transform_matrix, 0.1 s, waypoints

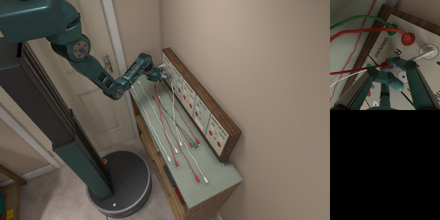R 538 208 981, 78 7 -62, 62 5 78, 21, tips 0 29 105, 12 7 152, -10 6 150. Base. Camera 151 -727 1864, 23 59 -77, 92 -39 -2
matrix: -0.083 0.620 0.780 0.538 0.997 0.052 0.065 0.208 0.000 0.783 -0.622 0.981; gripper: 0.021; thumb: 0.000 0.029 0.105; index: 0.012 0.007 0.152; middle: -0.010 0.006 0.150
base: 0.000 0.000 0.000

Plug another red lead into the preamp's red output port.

matrix: -0.079 0.622 0.779 0.541 0.997 0.052 0.059 0.208 -0.004 0.781 -0.624 0.981; gripper: 0.036; thumb: 0.000 0.029 0.106; index: 0.024 0.014 0.151; middle: -0.021 0.012 0.148
